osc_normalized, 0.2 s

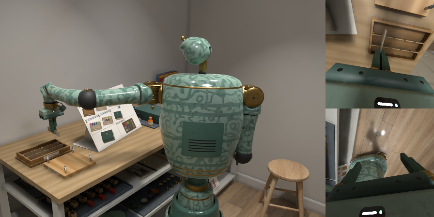R 351 -215 657, 0 0 -100, 0 -100 0, 110. L 67 757 959, 0 0 -100, -79 62 0, 2. Base. Camera -1321 116 1573, 94 5 -32, 6 -100 2

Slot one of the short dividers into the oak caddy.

[0.000, 0.000, 0.000, 0.000, 0.000, 0.000, -1.00, -0.049, -0.005, -0.159, -0.014, 0.005, 0.054, 1.00, 0.000, 0.000, 0.000]
